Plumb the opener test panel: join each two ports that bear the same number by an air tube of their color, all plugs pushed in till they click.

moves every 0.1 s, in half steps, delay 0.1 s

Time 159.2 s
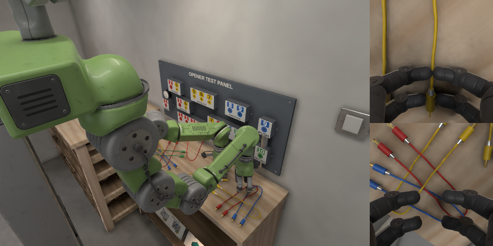C531 R551681419500600500509500600024t519480630i518520631m482520631r482480631e494633370 L533702461500600499497501600000t519508632i518493632m482486630r482514630e464613439

Lt500491493i500516489m500514492r500486492
L496500500t500489493i500517489m500515492r500485492
L496498500501500498500i500516489
L496498500r500487493
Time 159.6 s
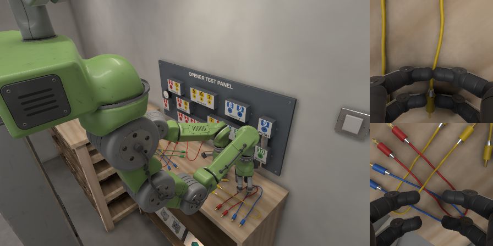C531 R551681419500600500509500600024t519480630i518520631m482520631r482480631e494633370 L533702461500600500497500600000t519508630i518495631m482488629r482511629e464613439

hold
hold
L496484500
L494464499
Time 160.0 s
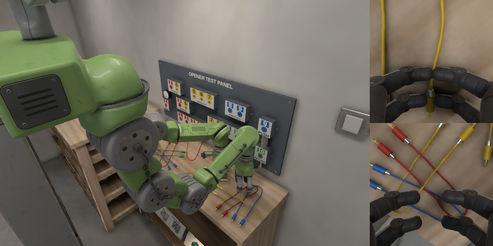C531 R551681419500600500509500600024t519480630i518520631m482520631r482480631e494633370 L533702461500600500497500600000t519508630i518495631m482488630r482511629e463614439

L491432495
L484404488500498500500
L468392472500488500500
L451396453499474502500
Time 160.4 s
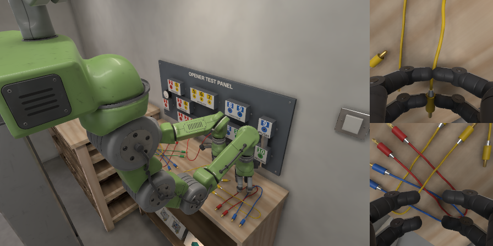C531 R551681419500600500509500600024t519480630i518520631m482520631r482480631e494633370 L531686460501600500495500600000t519508630i518495631m482488630r482511629e457619437

L428426432499462502500
R496498502 L411458419499452502500
R487498511 L393482433498446503500
R476496525500502500500 L384490460498446503500
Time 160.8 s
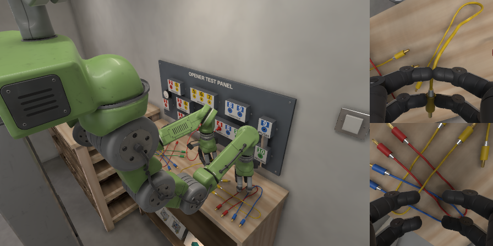C531 R551681420500600500509500600024t519480630i518520631m482520631r482480631e494633370 L515672445502600501465500594000t519508630i518495631m482488630r482511629e443627429

R455494548500504500500 L384494504498452503500
R438494570500506500500e494500515 L391494547498460503500e419504499
R424498585500508500500e483498536 L402496579498474503500e434490505
R420504592500508500500e482494543 L414502595501486503500e451486508
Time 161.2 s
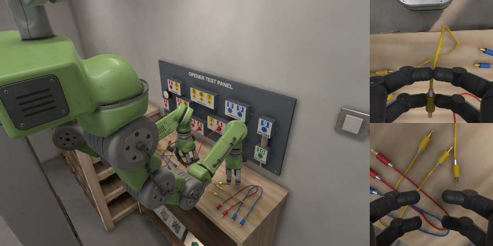C531 R541680432500600499513501599024t519480630i518520631m482520631r482480631e492633374 L491670449501600500437501578000t519508630i518495631m482488630r482511629e422632425

R423516587501508498500e483492541 L436522597
R435526571503508499500e482492534 L463542590
R458530543 L512548579
R482528519502502501500 L549542566
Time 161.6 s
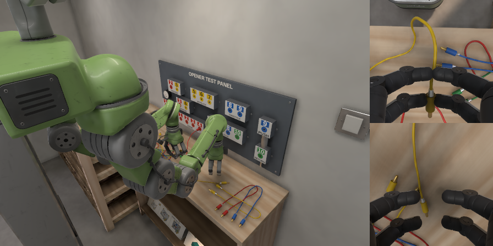C531 R525685449500600499519501598024t519480630i518520631m482520631r482480631e488632382 L480676469501600500434501575000t519508630i518495631m482488630r482511629e416632428

R495518504502502501500 L553526548
L537512529
L516504512501500498500
hold
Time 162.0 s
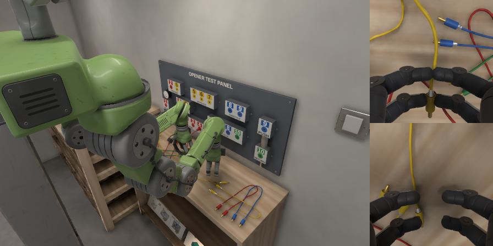C531 R524688451500600500520500598024t519480630i518520631m482520631r482480631e487632383 L490681478500600500434500575000t519508630i518495631m482488630r482511629e426632436

hold
L498498499
hold
hold
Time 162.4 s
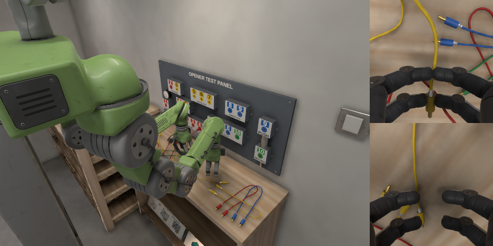C531 R524688451500600500520500598024t519480630i518520631m482520631r482480631e487632383 L489681478500600500434500575000t519508630i518495631m482488630r482511629e426632436

R501500498 L501500498
R502500497 L502500497
hold
hold
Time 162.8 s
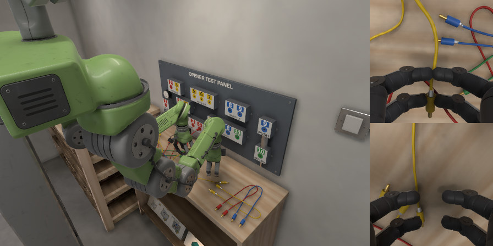C531 R525688450500600500520500598024t519480630i518520631m482520631r482480631e487632383 L490681478500600500434500575000t519508630i518495631m482488630r482511629e426632436

hold
R504502493501496503500t500502500i500498499m500498499r500502499
R510506487501492505500t500505498i500494497m500494497r500506497
R517516480502488508500t500502500i500498499m500497499r500502499
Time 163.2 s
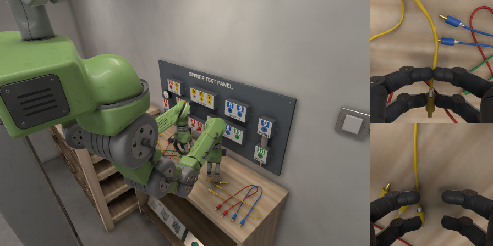C531 R525689450499600500518500598023t519481630i518519630m482519631r482481630e487632383 L490681478500600500434500575000t519508630i518495631m482488630r482511629e426632436

R521526473501488510500t500500501i500500501m500500501r500500501
R520534474500492507500t500498501
R513538482501496503500m500502501
R506532490 L498498499
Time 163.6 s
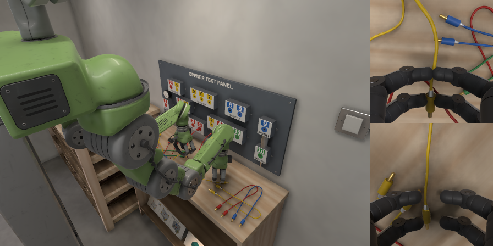C531 R529695445493600500511500599020t519482631i518518630m482518631r482482630e490632381 L490681478500600500434500575000t519508630i518495631m482488630r482511629e426632436

R502520497
R500510504
R500504512
R499502513
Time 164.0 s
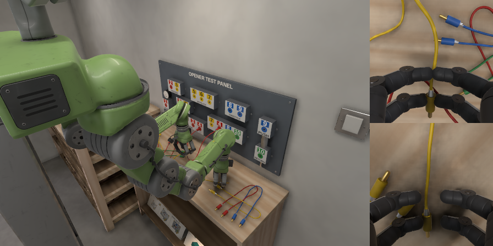C531 R530699445493600500510500599021t519481630i518518631m482519631r482482631e491632381 L490681478500600500434500575000t519508630i518495631m482488630r482511629e426632436

R500502512
R500502512
R500504512
R501506514
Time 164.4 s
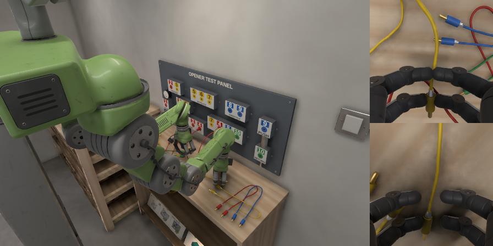C531 R530700448493600500510500599021t519481630i518518631m482519631r482482631e492631384 L490681478500600500434500575000t519508630i518495631m482488630r482511629e426632436

R500508512
R499506506
hold
hold
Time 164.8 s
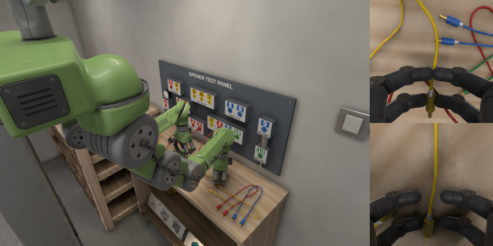C531 R530702451493600500510500599021t519481630i518518631m482518630r482482630e493629386 L490681478500600500434500575000t519508630i518495631m482488630r482511629e426632436

hold
R500500500500506500500t500503500i500497500m500498501r500502501
R502500501500514500500t500506500i500495500m500496500r500505500
hold
Rt500504500i500495500m500495500r500505500
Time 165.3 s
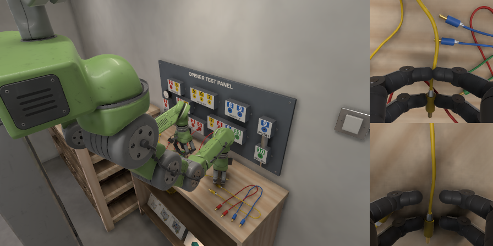C531 R531702451493600501515500599016t519484630i518516631m482516630r482483630e493629387 L490681478500600500434500575000t519508630i518495631m482488630r482511629e426632436

Rt500503500i500495500m500496501r500504501
Rt500503500i500495500m500496501r500504501
Rt500503500i500495500m500501500r500499500
Rt500503500i500495500
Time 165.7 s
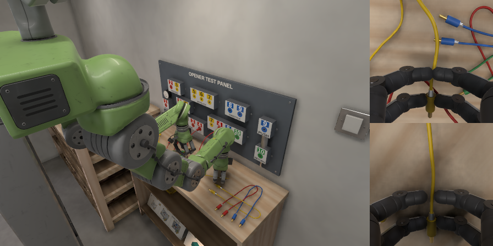C531 R531701451493600501516500599006t519489631i518510631m482513631r482487631e493629387 L490681478500600500434500575000t519508630i518495631m482488630r482511629e426632436

Rt500504500i500495500
Rt500504500i500495500
Rt500505500i500494500
Rt500503499i500498499
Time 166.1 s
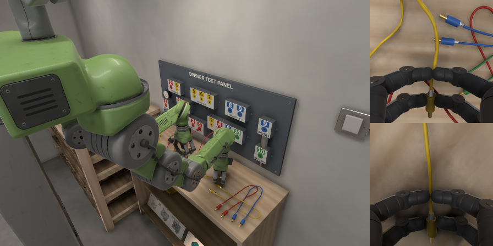C531 R531702451493600501516500599000t519491632i518507632m482513630r482486630e493629386 L490681478500600500434500575000t519508630i518495631m482488630r482511629e426632436

Rt500504496i500492495m500494498r500506498
Rt500508493i500486490m500488494r500512494
Rt500511491i500482487m500484491r500516491
Rm500486492
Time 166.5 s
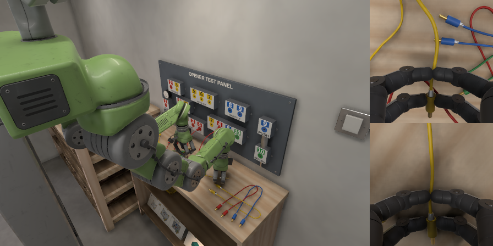C531 R531702451493600501516500599000t519492631i518506632m482512629r482488630e493629386 L490681478500600500434500575000t519508630i518495631m482488630r482511629e426632436

Rt500510493r500514492
Ri500483489
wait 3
R497498498
hold
hold
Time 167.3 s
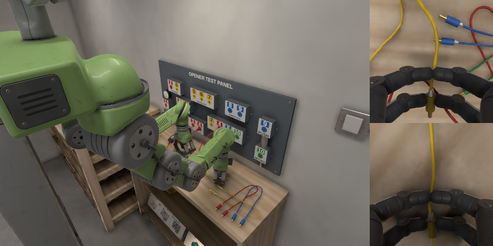C531 R531702451493600501516500599000t519493631i518506631m482511629r482488629e493629386 L490681478500600500434500575000t519508630i518495631m482488630r482511629e426632436

hold
R503486495
R506468490 L497498501
R512442479 L489494510
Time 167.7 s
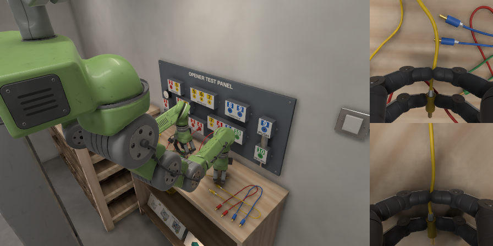C531 R531700451493600501516500599000t519493631i518506631m482511629r482488629e493629386 L490681478500600500434500575000t519508630i518495631m482488630r482511629e426632436

R515420471 L478488522
R510402467 L463464539
R497396461 L451438552
R467408462498496499500 L449412556503500499500
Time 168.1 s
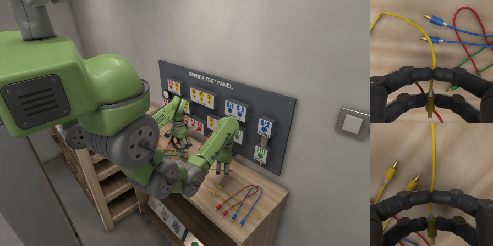C531 R534682444494600502516499599000t519493631i518506631m482511629r482488629e492630382 L484676485501600500434500575000t519508630i518495631m482488630r482511629e425631437

R433426468496488495500 L452396550505500496500
R408450487493472489500e476500490 L459394541507500492500e488444512
R398466512491454483500 L468404535511500490500
R401470537493444477500 L479430525510500492500
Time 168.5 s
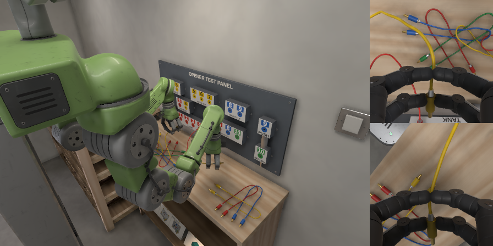C531 R519668440500600499502501600000t519493631i518506631m482511629r482488629e485631377 L475655495506600504434501575000t519508630i518495631m482488630r482511629e422622441

R413470558494440475500 L487458513506498494500
R427468573496438475500 L494480506
R439470580499438474500e480494526 Le497484498
R459470589503446479500
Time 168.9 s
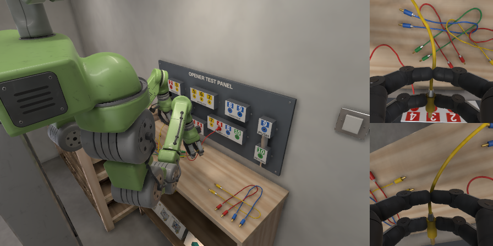C531 R502661453520598500459509591000t519493631i518506631m482511629r482488629e475629383 L473647499510599508433500575000t519508630i518495631m482488630r482511629e420618441

R481472596505460484500
R514484599503478490500
R545500596504492498500
R564510584
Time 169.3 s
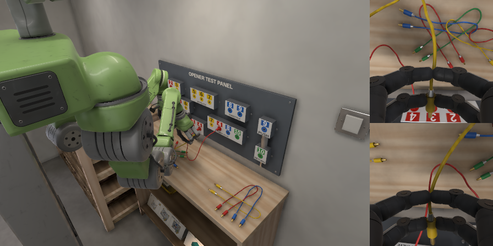C531 R501657475530595507439514578000t519493631i518506631m482511629r482488629e472623396 L473647499509599508433500575000t519508630i518495631m482488630r482511629e420616441

R565516566
R552514542
R533508522
R517502507
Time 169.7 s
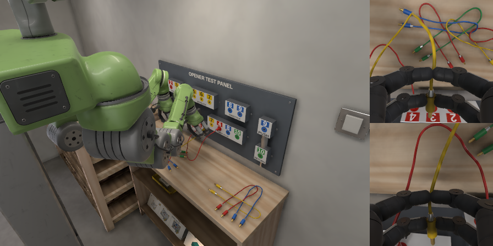C531 R512661488529595507438513578000t519493631i518506631m482511629r482488629e478613408 L473647499509599508433500575000t519508630i518495631m482488630r482511629e420616441

hold
hold
hold
hold
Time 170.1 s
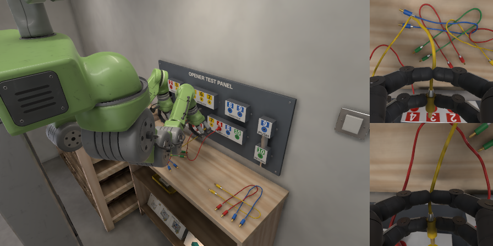C531 R513661489529595508438512578000t519493631i518506631m482511629r482488629e479611409 L473647499509599508433500575000t519508630i518495631m482488630r482511629e420616441

hold
R500498496
R501498494 L499496495
hold
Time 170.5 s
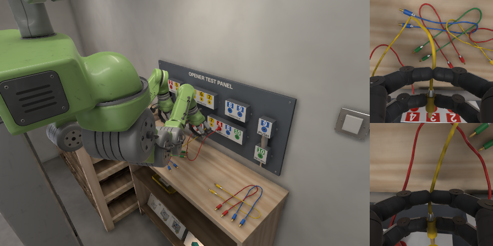C531 R514661489529595508438512578000t519493631i518506631m482511629r482488629e479612409 L473647499509599508433500575000t519508630i518495631m482488630r482511629e420616441

hold
hold
R512500507500498500500
R521500515
R521498515
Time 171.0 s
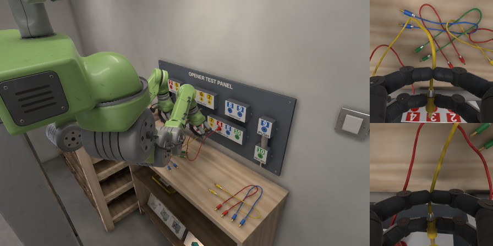C531 R515661490529595508438512577000t519493631i518506631m482511629r482488629e480611410 L473647498509599508433500575000t519508630i518495631m482488630r482511629e420616441

R516498512
R514496508
R511496504
R507494504
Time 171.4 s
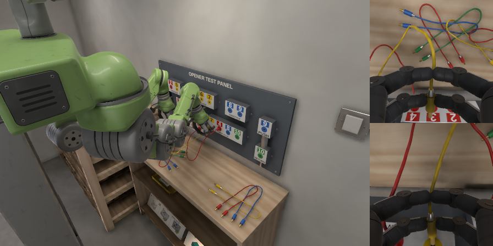C531 R519661493529595508438512577000t519493631i518506631m482511629r482488629e482606413 L473647498509599508433500575000t519508630i518495631m482488630r482511629e420616441

R505494503
R504492500
R503488499
R502484501
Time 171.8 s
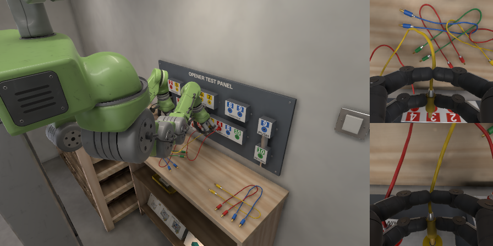C531 R520661494529595508438512577000t519493631i518506631m482511629r482488629e483604414 L473647498509599508433500575000t519508630i518495631m482488630r482511629e420616441

R502478501
R503474502
R506472506
R508476507
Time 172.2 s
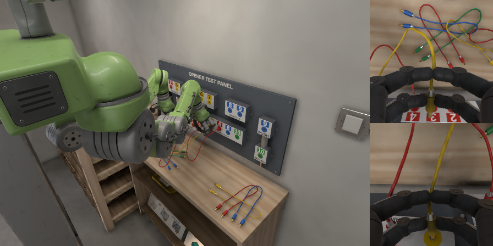C531 R519658494529596508438512577000t519493631i518506631m482511629r482488629e483604414 L473647498509599508433500575000t519508630i518495631m482488630r482511629e420616441

hold
R508494502
R506500501
hold
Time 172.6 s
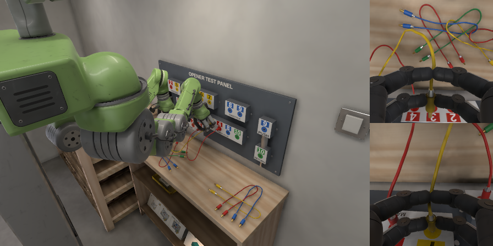C531 R520656495529595508438512577000t519493630i518506631m482512630r482488629e483602415 L473647498509599508433500575000t519508630i518495631m482488630r482511629e420616441

Rt500510493
R503496499
hold
Rt500513491i500480486m500483489r500517490
R503498499500498500500t500520484i500471474m500473479r500527480
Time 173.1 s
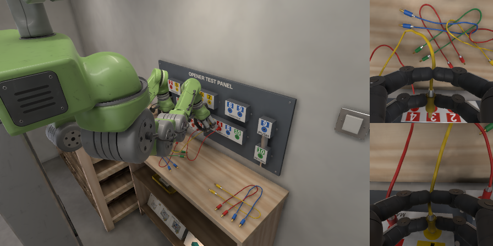C531 R520657495529595508438512577000t519493630i518506631m482511630r482488629e483602415 L473647498509599508433500575000t519508630i518495631m482488630r482511629e420616441

R504498498499498502500t500523479i500467466m500468471r500532472
Rt500523479i500466466
R504496500
R507494504t499522481i500468469
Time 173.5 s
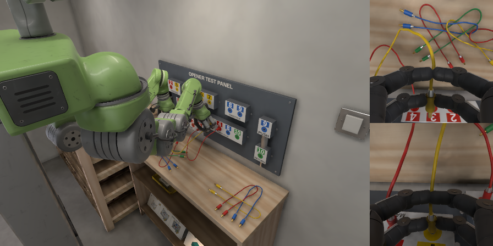C531 R520657495528596508437512577000t520495629i518504629m482512630r482489629e484602415 L473647498509599508433500575000t519508630i518495631m482488630r482511629e420616441

R512492507
R516490509
R518488513
R520486514
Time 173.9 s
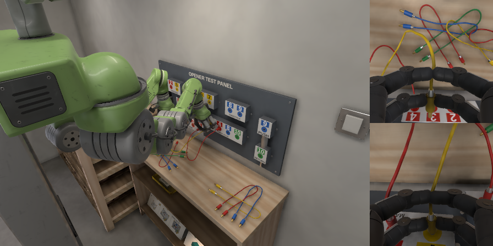C531 R521658495527596507437512577000t519495629i518504629m482511629r482489629e484600417 L472646498510599508433500575000t519508630i518495631m482488630r482511629e420616441

R520484514
hold
hold
hold
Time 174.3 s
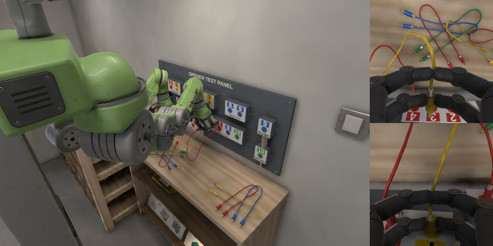C531 R521657496527596507437513577000t519495629i518504629m482511629r482489629e485597418 L472646498509599508433500575000t519508630i518495631m482488630r482511629e420616441

R508492502t499522481i500468469m500469472r500532473
R501498498t499515487i500476480m500476481r500525482
R499498497t499501497i500496495m500492495r500508495
R498496496t499489501i500512501m500506501r500495501
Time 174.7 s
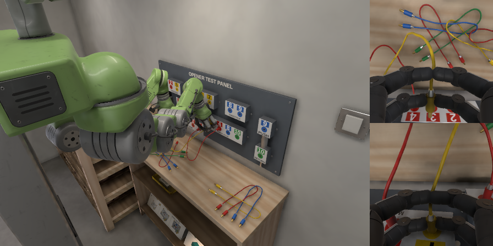C531 R521657496528596508437512577000t519494629i518504629m482511629r482489629e484599417 L473647498509599508433500575000t519508630i518495631m482488630r482511629e420616441

R494486494t500487502i500516502m500508502r500493502
R484472488t500488501i500517502m500508501r500492502
R462456470t500494500i500509501m500505501r500495501
R443454450499500502500t500499500i500502500m500501500r500499500 L497496498
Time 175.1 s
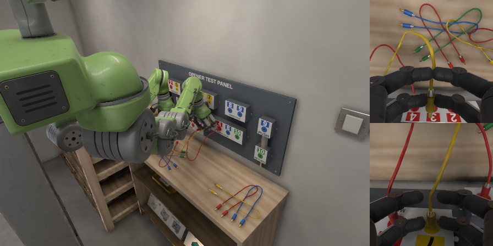C531 R520654496528596508437512577019t519482631i518517630m482517631r482483630e483601416 L473647499509599508433500575000t519508630i518495631m482488630r482511629e420616441

R440484425496500507500t500502500 L490494506
R445524405495500513500i500498500 L487488513
R460554395492500521500 L509464501
R471564395491500527500 L538442478
